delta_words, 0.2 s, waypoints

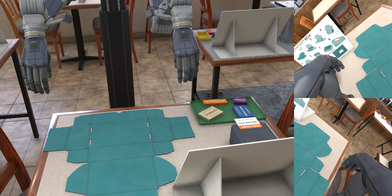R -332 415 846, -2 99 14, 10 14 -99, 70, tips 15 4 124, 21 89 126, 4 90 125, -12 90 122, -27 91 108. L 90 417 893, -2 99 14, -11 -14 98, 70, tips 15 -4 124, 21 -89 125, 4 -89 125, -12 -90 122, -27 -91 108. Base. Camera 1428, -2 50 87, 100 4 0

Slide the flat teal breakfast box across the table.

R right 1 down 1 close 1t500500500i500500500m500500500r500500500l500501500 L down 2 near 1t500500500i500500500m500499500r500500500l500499500 B500500500
